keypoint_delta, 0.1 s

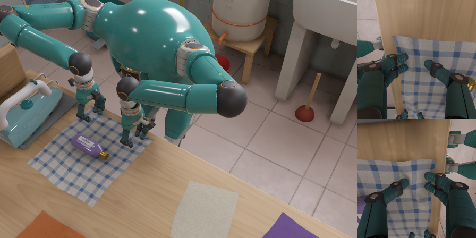R -303 1036 924, 0 100 1, 57 0 82, 29, tips 0 -23 145, 12 23 147, -12 23 146. L -145 1036 813, -1 100 0, -57 0 -82, 30, tips 0 23 145, 12 -23 146, -12 -24 146. Base. Camera 1052, 0 75 66, 100 0 0

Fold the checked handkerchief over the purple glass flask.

R498503497504500508494500493t500505500i500495500m500496500 L499504497504500507496500496t500497500i500503500m500503501 B500500500
